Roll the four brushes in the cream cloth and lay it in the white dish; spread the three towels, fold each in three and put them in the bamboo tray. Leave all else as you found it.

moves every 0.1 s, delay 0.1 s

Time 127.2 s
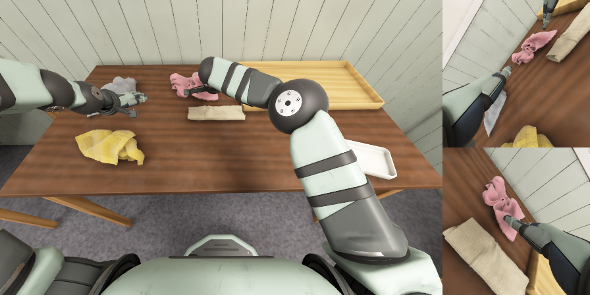C555 R488610385500600508493492599044t564552586i520605596m504613601r487613590e530547302 L427598349500600510500510400024t546413562i522380582m504371585r485378581e422509265 E500555

Rt464463503r502486507
Rt484483497r501490504
Rt494493498
Rt494497499
R502501499t496499500
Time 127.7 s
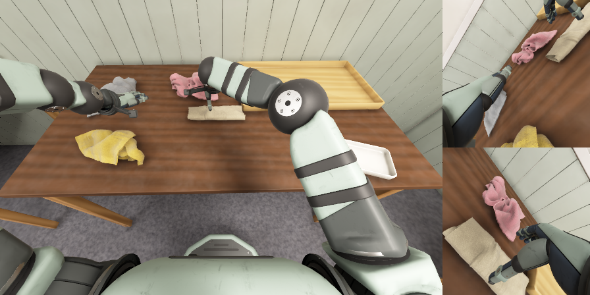C555 R488610385500600508493492599081t517490604i518589604m504590605r489590602e530547302 L427598349500600510500510400024t546413562i522380582m504371585r485378581e422509265 E500555

R504503499499500500500
R506507500498501500500
R507512500498501501500
R507517500498501501500
R506521501497502500500
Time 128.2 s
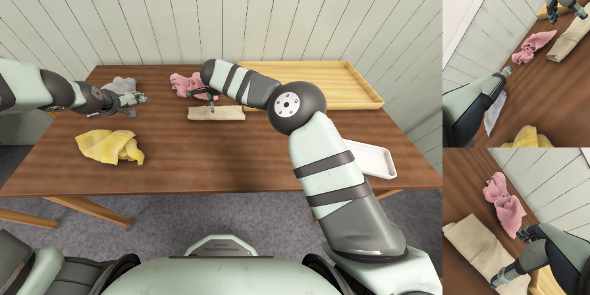C555 R489613385500600505493495600081t513489603i518589604m504590605r489590602e531549303 L427598349500600510500510400024t546413562i522380582m504371585r485378581e422509265 E500555

R505522500497502500500
R502520499497500500500
R503516499
R502510499499500500500
R502505499
